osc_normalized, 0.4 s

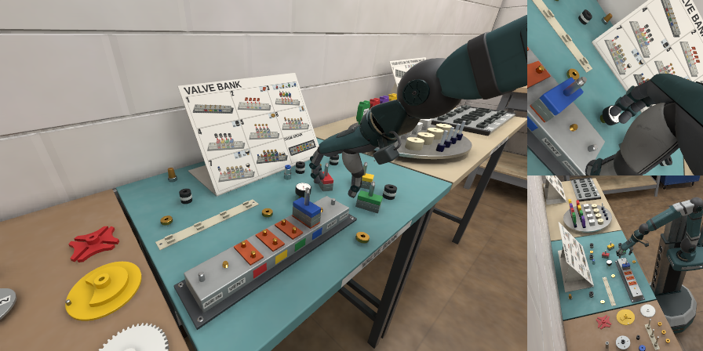R 76 -486 101, -14 -8 -99, 20 -98 5, 63, tips 15 8 124, 21 85 125, 4 86 125. Base. Camera 438 -197 360, -48 -74 -47, -83 55 -2

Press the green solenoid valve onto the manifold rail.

[-0.386, 0.094, -0.005, -0.076, 0.343, 0.203, -0.31, 0.000, 0.000, 0.000, 0.000, 0.000, 0.000, 0.000, 0.000, 0.000, 0.000, 0.000, 0.000]
